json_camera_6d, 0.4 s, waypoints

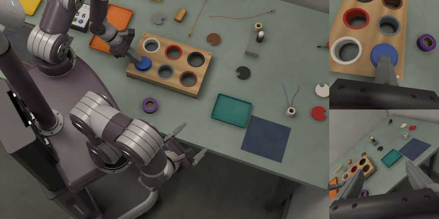R 89 95 1467, 56 -45 70, 65 76 -3, 94. L -108 -201 1823, 61 51 61, -35 86 -37, 0. Base. Camera 1675, -1 -39 -92
{"right": {"position": [0.089, 0.095, 1.467], "rotation": [0.519, -0.466, -0.716, 0.647, 0.762, -0.027], "gripper": 0.094}, "left": {"position": [-0.108, -0.201, 1.823], "rotation": [0.712, -0.015, -0.702, -0.348, 0.860, -0.372], "gripper": 0.000}, "base": [0.000, 0.000, 0.000]}

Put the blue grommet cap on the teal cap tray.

{"right": {"position": [0.089, 0.097, 1.466], "rotation": [0.518, -0.465, -0.718, 0.647, 0.762, -0.026], "gripper": 0.094}, "left": {"position": [-0.109, -0.224, 1.766], "rotation": [0.712, -0.012, -0.702, -0.349, 0.862, -0.368], "gripper": 0.000}, "base": [0.000, 0.000, 0.000]}
